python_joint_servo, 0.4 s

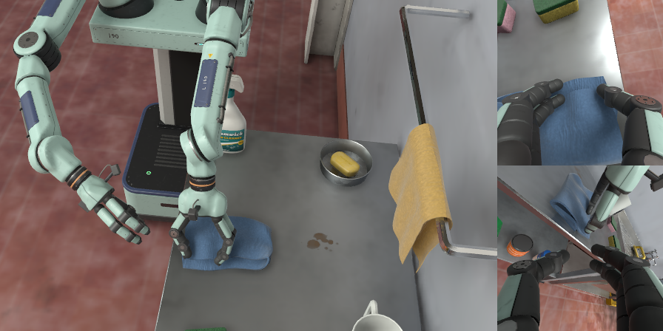R joints 22 98 78 47 -67 49 -38, 872 52 925, 37 80 -47, 71 9 70, 36, tips 0 -30 176, 15 29 178, -15 29 178. L joints -8 72 -17 47 -25 41 85, 910 215 913, 46 7 -88, -6 -99 -11, 58, tips 0 41 176, 15 -39 178, -15 -40 178. Torso joints 585. Camera 1562 323 2033, -64 -2 -77, -8 100 5
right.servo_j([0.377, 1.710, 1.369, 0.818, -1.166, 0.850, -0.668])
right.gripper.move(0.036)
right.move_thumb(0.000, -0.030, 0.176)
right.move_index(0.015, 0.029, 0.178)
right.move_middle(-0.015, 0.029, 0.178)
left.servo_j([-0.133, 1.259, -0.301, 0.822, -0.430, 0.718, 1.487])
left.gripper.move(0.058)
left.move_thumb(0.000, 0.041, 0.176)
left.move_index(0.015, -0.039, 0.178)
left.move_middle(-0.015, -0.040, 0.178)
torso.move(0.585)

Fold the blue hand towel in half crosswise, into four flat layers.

right.servo_j([0.375, 1.710, 1.369, 0.813, -1.166, 0.852, -0.671])
right.gripper.move(0.037)
right.move_index(0.015, 0.028, 0.178)
right.move_middle(-0.015, 0.028, 0.178)
left.servo_j([-0.160, 1.286, -0.357, 0.807, -0.450, 0.723, 1.539])
left.gripper.move(0.045)
left.move_thumb(0.000, 0.034, 0.176)
left.move_index(0.015, -0.031, 0.178)
left.move_middle(-0.015, -0.034, 0.178)
